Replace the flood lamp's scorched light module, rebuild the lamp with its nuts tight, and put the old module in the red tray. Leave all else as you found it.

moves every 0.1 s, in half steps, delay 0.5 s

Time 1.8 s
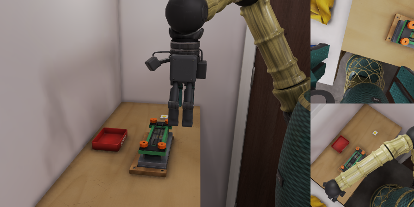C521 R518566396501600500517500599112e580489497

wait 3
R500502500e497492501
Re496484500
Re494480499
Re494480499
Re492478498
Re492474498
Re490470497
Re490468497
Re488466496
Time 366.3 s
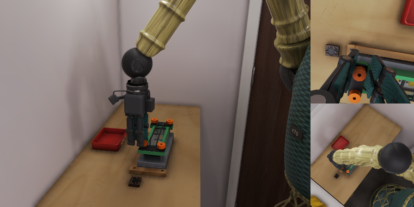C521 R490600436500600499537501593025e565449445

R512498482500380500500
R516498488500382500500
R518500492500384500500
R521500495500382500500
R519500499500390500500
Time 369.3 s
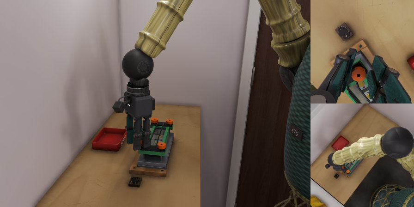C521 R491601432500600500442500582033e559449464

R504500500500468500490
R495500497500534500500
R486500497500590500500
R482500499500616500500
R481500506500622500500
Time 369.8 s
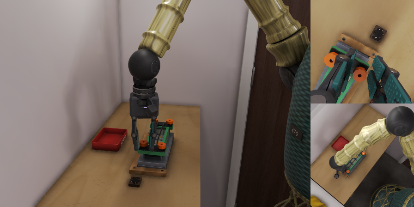C521 R496600430500600500401500487033e553454488

R483500511500620500497
R485500515500618500500e525486420
R489500517500618500500
R491500520502618501500
R498500521502618501500
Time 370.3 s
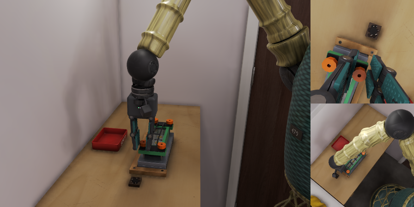C521 R494600430500600499403500525025e555452479

R500500521503610499500
R501500514503576499500
R502500510503540499500
R500500504502514501500
hold
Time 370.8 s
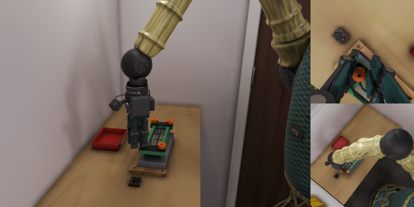C521 R490600434500600499492501600024e563448453

hold
R498500495502450501508
R497500485502400501500
R499500481502378501500
R503500481502380501500
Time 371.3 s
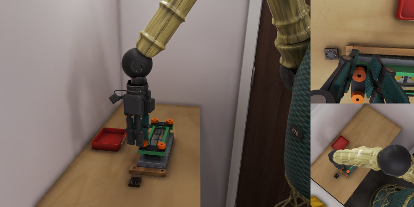C521 R490600436500600499541501591024e565449445

R510498481502380501500
R514498483499380502500
R516500488500382500500
R518500492500384500500
R520500493500382500500
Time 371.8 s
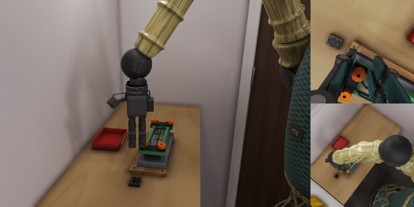C521 R490601434500600500484500599032e562449456

R520500497500388500500
R514500503500422500500
R504498502500470500491
R495500497500534500500
R487500495500590500500
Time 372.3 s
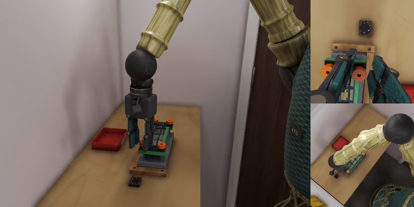C521 R493601430500600500404500529032e555451478

R482500499500616500500
R482500504500620500500
R482500508500622500497
R483500514500620500500
R486500517502620501500
